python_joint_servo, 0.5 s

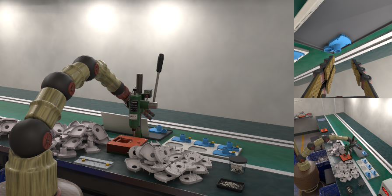R joints -11 52 15 48 -60 34 -88, 1006 48 118, 70 -36 -62, 56 81 16, 44. Torso joints 69. Base. Camera -725 -763 596, 89 42 -20, 43 -90 3
arm.servo_j([-0.186, 0.906, 0.265, 0.845, -1.039, 0.597, -1.536])
arm.gripper.move(0.044)
torso.move(0.069)
base.move(0.000, 0.000, 0.000)

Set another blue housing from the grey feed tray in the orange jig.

arm.servo_j([-0.183, 0.980, 0.242, 0.791, -1.133, 0.642, -1.634])
